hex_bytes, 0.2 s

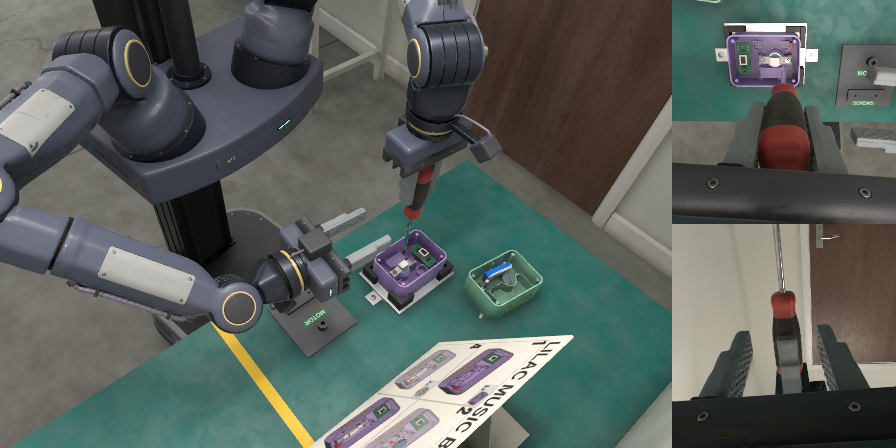R 73 605 477, 83 0 56, -56 0 83, 50. L 140 568 523, 1 100 -1, -83 0 -56, 29. Base. Camera 1624, 3 78 63, 100 -4 0

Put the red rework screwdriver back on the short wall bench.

7FD80085B8008008008C2800800800800800800FF8800800800
